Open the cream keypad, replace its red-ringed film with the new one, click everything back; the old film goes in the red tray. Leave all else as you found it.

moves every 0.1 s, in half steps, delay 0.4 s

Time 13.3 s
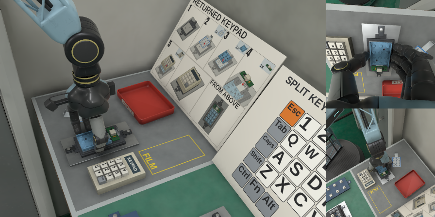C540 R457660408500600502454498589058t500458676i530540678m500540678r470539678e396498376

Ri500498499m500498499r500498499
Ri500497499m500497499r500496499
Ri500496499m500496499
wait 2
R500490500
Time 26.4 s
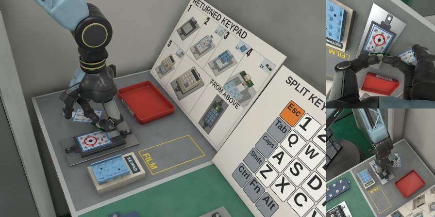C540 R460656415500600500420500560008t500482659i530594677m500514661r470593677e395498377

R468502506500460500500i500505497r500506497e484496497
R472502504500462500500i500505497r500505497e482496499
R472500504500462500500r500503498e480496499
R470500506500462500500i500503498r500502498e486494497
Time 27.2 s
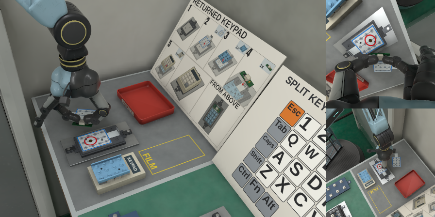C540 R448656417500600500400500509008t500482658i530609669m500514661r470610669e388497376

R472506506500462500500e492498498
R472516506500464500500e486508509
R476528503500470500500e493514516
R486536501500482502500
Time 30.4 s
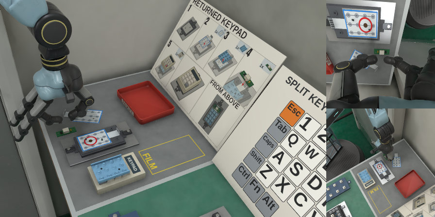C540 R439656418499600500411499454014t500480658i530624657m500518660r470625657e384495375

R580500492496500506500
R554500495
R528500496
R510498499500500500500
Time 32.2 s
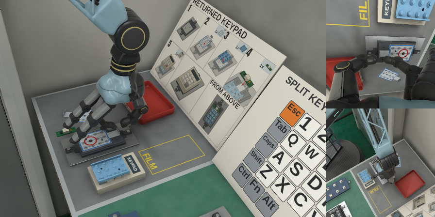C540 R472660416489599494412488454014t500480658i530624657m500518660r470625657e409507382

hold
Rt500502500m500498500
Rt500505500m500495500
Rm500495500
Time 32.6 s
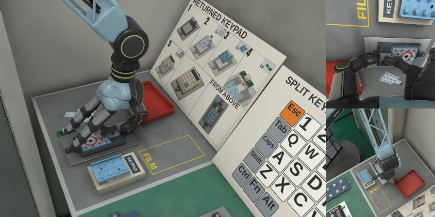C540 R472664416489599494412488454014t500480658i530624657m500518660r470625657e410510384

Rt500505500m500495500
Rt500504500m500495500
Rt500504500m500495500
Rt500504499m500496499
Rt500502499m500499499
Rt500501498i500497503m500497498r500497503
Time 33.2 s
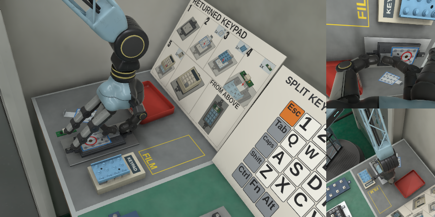C540 R472664416489599494412488454003t500485658i530624657m500512660r470625657e410510384

Ri500495504r500493506
Rt500501499i500494505
Ri500493505
Ri500495504r500496503
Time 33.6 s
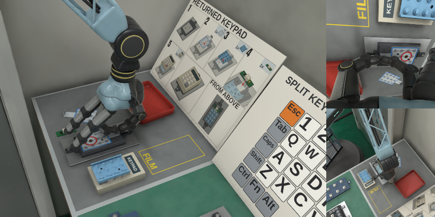C540 R472664416489599494412488454000t500488658i530624657m500509660r470625657e410510384

Ri500496504r500495503
R500496500
R500488498
R496472496i500502498r500499501
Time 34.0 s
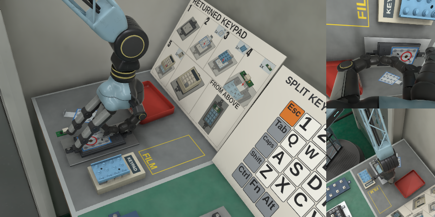C540 R472664416489599494412488454000t500487658i530618662m500509660r470618662e410510384

R490458495
R486440493e463468480
R481422491e447462477
R486418497500506500500
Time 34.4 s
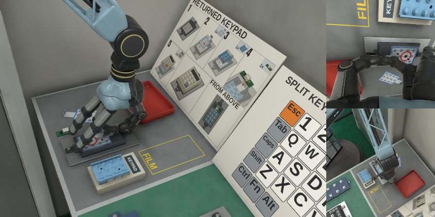C540 R472663415489599494412488454000t500487658i530615665m500509660r470613665e410509384

R494428508500518500500
R509454520498530500500
R518478529498536500500
R522496533500540500500
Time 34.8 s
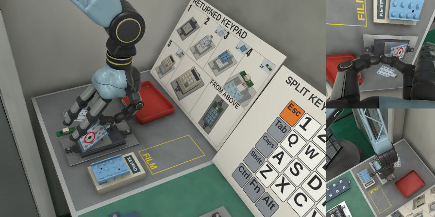C540 R470651414489599495412488454000t500487658i530613667m500508660r470613666e403503380

R524502533500540500500
R524502533500538498500
R522502533500538498500
R522500533502540498500
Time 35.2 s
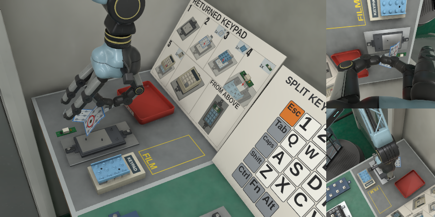C540 R470641417489599496405489470000t500487658i530613667m500508660r470613666e398500378

R524500531502540498500
R524500531500538498500
R522502533500538498500
R522502533500538498500
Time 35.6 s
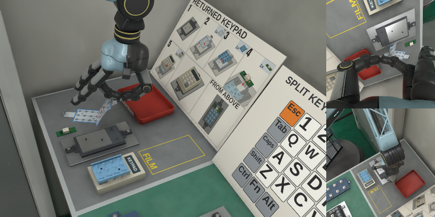C540 R475641424489599499401489498000t500487658i530613667m500508660r470613666e398505383

R524500533502538498500
R524500533502538498500
R522502531500540498500
R522502533500540500500
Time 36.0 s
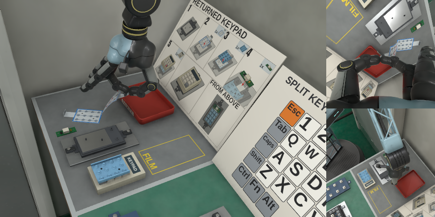C540 R480641431491600502404490525000t500487658i530613667m500508660r470613666e398510388

R522502533500538500500
R524500533500538498500
R522502533500538498500e505526518
R522508531500538498500
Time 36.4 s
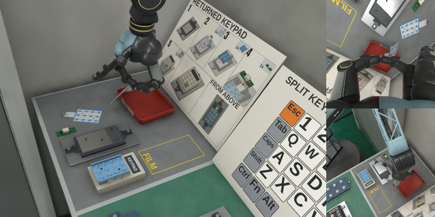C540 R485641438493600504414492551000t500487658i530613667m500508660r470613666e398516393

R526522527500538498500
R521540517500530500500
R516560503500516500500
R513568489
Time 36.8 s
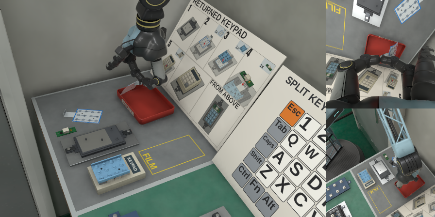C540 R489642444494600505431493572000t500487658i530613667m500508660r470613666e399522397

R511564481
R509552481
R509538485
R505526490
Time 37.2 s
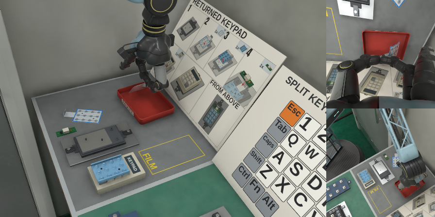C540 R493649448496600505448493585000t500487658i530613667m500508660r470613666e401530402

hold
hold
hold
hold
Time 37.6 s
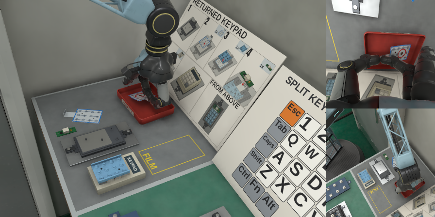C540 R496660445496600506448493585000t500487658i530613667m500508660r470613666e404535404

Rt500501500i500504497
Rt500501500i500502499m500499500
Rt500499500i500501500m500501500
Ri500499501
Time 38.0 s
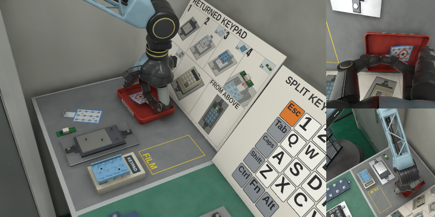C540 R496662444496600506448493585000t500487658i530613667m500508660r470613666e405536404

Rt500499500m500501500
Rt500498500m500501500
Rt500496500m500503500
Rt500494500i500504497m500507500r500504497
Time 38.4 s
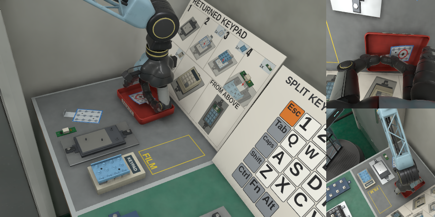C540 R496662444496600506448493585000t500487658i530614666m500509660r470613666e405536404

Ri500508494m500507500r500508494
Ri500508493r500509493
Ri500506495r500507494
Ri500505496r500505496
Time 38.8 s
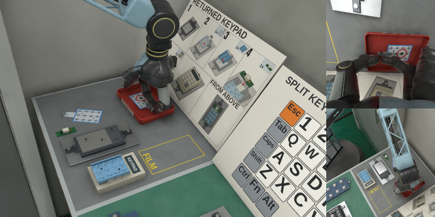C540 R496662444496600506448493585004t500484658i530613667m500511660r470613666e405536404

R500496500
R500480500i500504496
R498464500500504500500
R484460499502516500500i500504496
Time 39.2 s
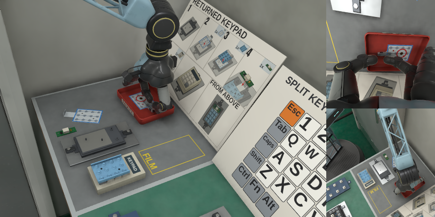C540 R496662444496600506448493585014t500480658i530620661m500517660r470623658e405536404

R470470498502530500500i500503497
R462484496500538500500
R462494494500540500500
R462500496500542502500i500503497e458488500
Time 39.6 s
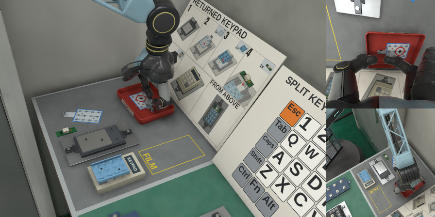C540 R495657444496600506450493586014t500480658i530620661m500518660r470625657e404534403

R460498496500542502500
R460500496500540500500i500503497
R458500496500540500500i500506494
R458500496502540500500
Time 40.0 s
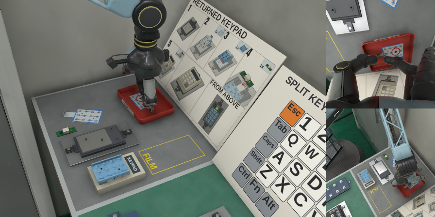C540 R488654443498600508474492596014t500480658i530619662m500518660r470625657e395530403

R462500494502542500500
R498502500500502500500
R500500498500502500500
hold
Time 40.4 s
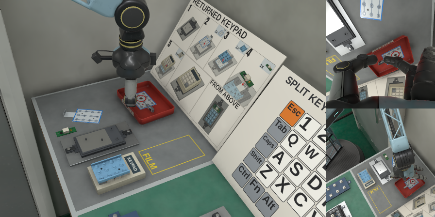C540 R481654442500600508500492600014t500480658i530618663m500518660r470625657e386529403

Ri500506495
hold
hold
hold
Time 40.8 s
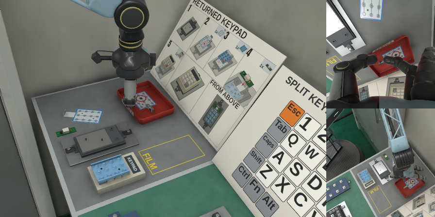C540 R481654442500600508501492600014t500480658i530619662m500518660r470625657e386529403

R498502502502502502500
R498504504506502502500
R498504506508504504500
R498504504510506503500
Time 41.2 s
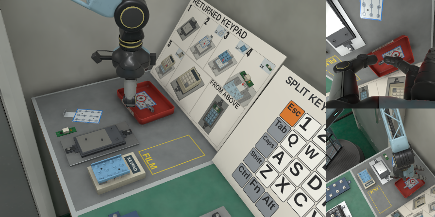C540 R481654442500600508500492600014t500480658i530624657m500518660r470625657e386529403

R498506506512506503500
R500506508516508503500
R501504510518510505500
R501506510518512505500
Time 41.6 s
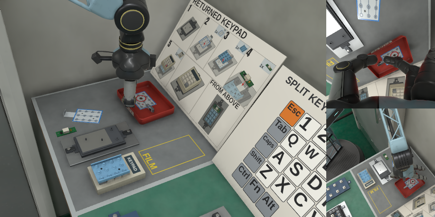C540 R480655444498599512503488599014t500480658i530625657m500518660r470625657e387528402

R501504510520512505500
R503502510522514505500
R505498510522516505500e533472476
R509496510522518503500e535472474
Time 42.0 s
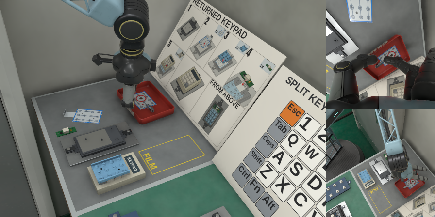C540 R480656446497597523509477597014t500480658i530625657m500518660r470625657e390525400

R511496509524520503500e533470472
R512492507524522503500e531472472
R514490507522522501500e530470470
R516486507522524499500e528468468
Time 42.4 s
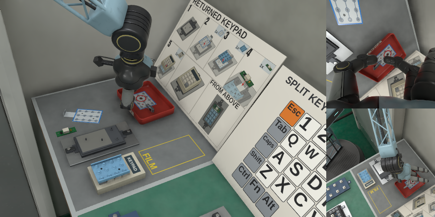C540 R481656448497593537520464591014t500480658i530625657m500518660r470625657e395521397

R520486505520526497500e528468468
R520484503518526497500e526470467
R522482501516526495500e524470465
R522482499512526493500e522470465
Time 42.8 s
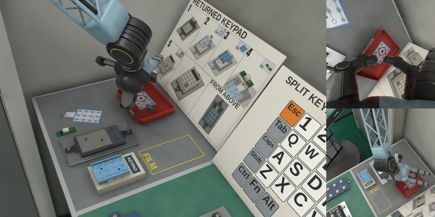C540 R483655451503586551534451580014t500480658i530625657m500518660r470625657e402515391

R520480497510526493500e518468465
R518482493506528494500e516470465
R514482491504528496500e514470463
R507486486500526498500e512472463
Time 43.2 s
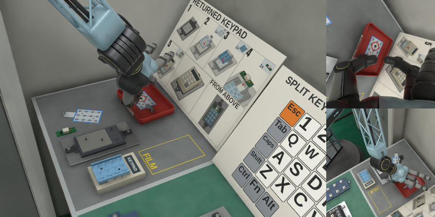C540 R488651451516579559546441566014t500480658i530625657m500518660r470625657e407509385

R501486484496524500500e510472463
R491490480494524502500e508472464
R483490479492522504500e508472464
R475494475490520507500e506474466
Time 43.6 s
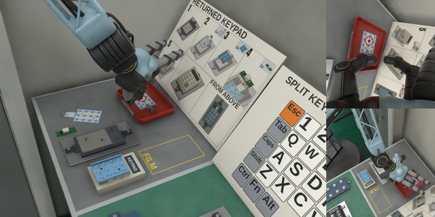C540 R492648450530576558556437554014t500480658i530625657m500518660r470625657e411503377

R469494474489518511500e506474464
R459494474489516513500e504474464
R453496475487514515500
R445496477487512517500
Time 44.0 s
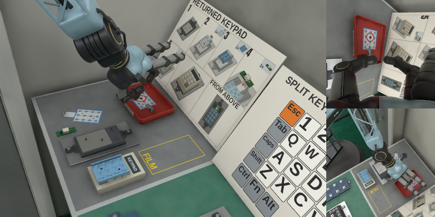C540 R490646446537579550565440547014t500480658i530625657m500518660r470625657e413497370

R441496477489510519500e506480466
R439492479489508519500e504480466
R435492482489504521500e504482468
R435492484491504521500e504482470
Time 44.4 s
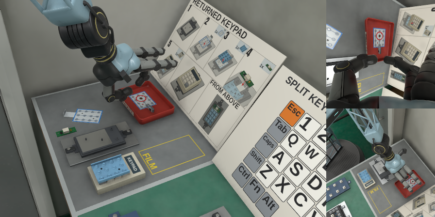C540 R481645440534585539575450543014t500480658i530625657m500518660r470625657e413492363

R435490486493502520500e504484472
R437488487493502520500e503486474
R441488491493500518500
R445490491495500516500
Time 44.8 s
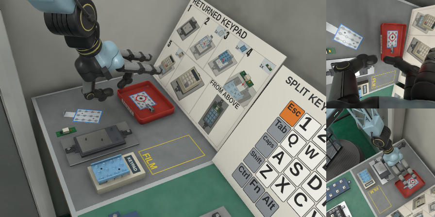C540 R468644436525592531583463543014t500480658i530625657m500518660r470625657e413488357

R450490493495498516500
R456488494497498514500e501492484
R464490496497498512500e497494488
R470492498499498510500e500496492
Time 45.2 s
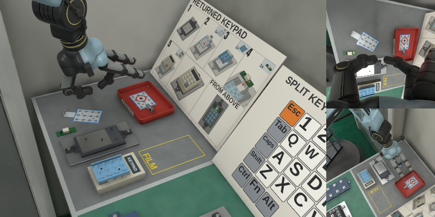C540 R455642433513595527587476543014t500480658i530625657m500518660r470625657e412485352

R478494497498500508500
R486496499498500506500
R490498499
hold
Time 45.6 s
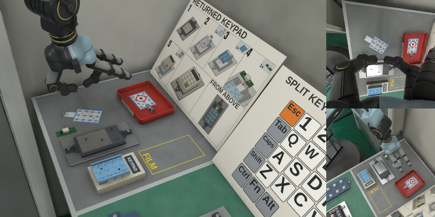C540 R446640432505597524588485544014t500480658i530625657m500518660r470625657e412483349

hold
hold
R492510504t500499500m500501500
R483522511t500498500m500502500
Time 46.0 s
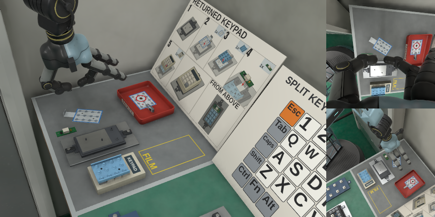C540 R443639431502597524589488544014t500480658i530625657m500518660r470625657e412483348

R467538518
R459550522
R455554523502498500500
R461548520
R471534514
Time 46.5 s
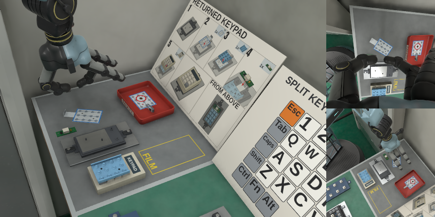C540 R442641432501597524589488544016t500479658i530625657m500518660r470625657e412483349

R480522509
R492510504
hold
R500500500
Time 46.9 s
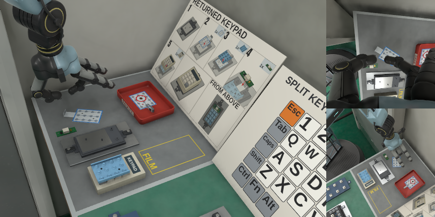C540 R433652437501597524588488545018t500478658i530625657m500519660r470625657e411489360

hold
hold
hold
R500518500
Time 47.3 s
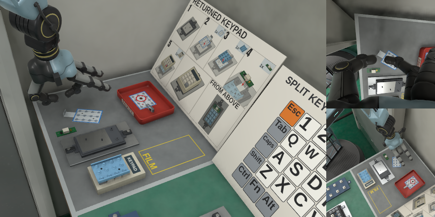C540 R431654438501597524589488545018t500478658i530625657m500519660r470625657e411490361

R500538500
R500558500
R500560500
R498550500
R500532500500502500500
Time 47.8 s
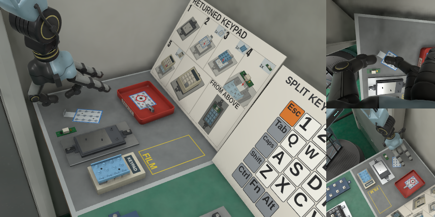C540 R431656438501597524588488545018t500478658i530625657m500519660r470625657e411490362

R500514500
hold
R500502500
Rt500504500m500496500
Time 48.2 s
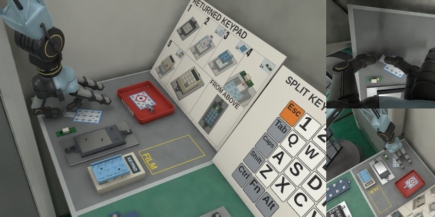C540 R431667438501597524588488545018t500478658i530625657m500519660r470625657e415497369

Rt500505500m500495499
Rm500495500
Rt500504501m500495500
Rm500495500
Rt500503500m500495500
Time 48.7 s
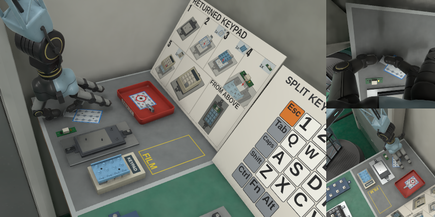C540 R431668438501597524589488544014t500480657i530625657m500518660r470625657e416498370

Rt500504500m500495500
Rt500504500m500496500
Rt500500499m500499499
Ri500497502m500498498r500497503
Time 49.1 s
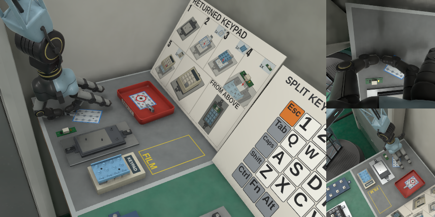C540 R431668438501597524589488544004t500485658i530625657m500512660r470625657e416498370

Rt500501499i500496504m500496498r500495504
Ri500495504m500497499r500495504
Ri500493505r500496503
Ri500495504r500494504
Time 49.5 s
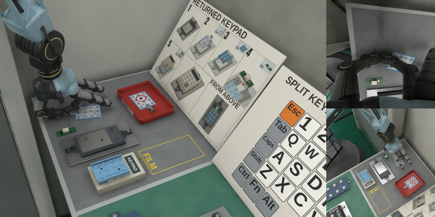C540 R431668438501597524589488544000t500486658i530624657m500509660r470624657e416498370

Ri500495503
Ri500497502r500496503
hold
hold
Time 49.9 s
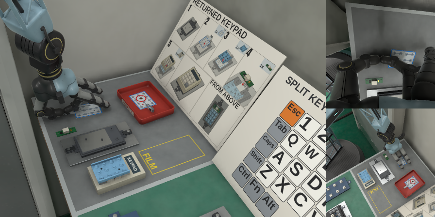C540 R431668438501597524589488544000t500487657i530617663m500508660r470618662e416498370

R502490500
R502478500
R508460504
R514446507
R519424509
